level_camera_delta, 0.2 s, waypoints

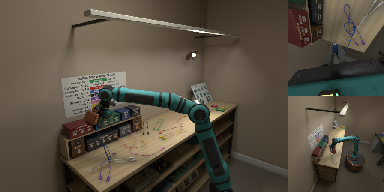R -289 448 1076, -29 95 10, 90 31 -31, 15. Camera 733, 0 24 97, 100 1 0

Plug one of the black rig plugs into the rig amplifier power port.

R509423501472552542485
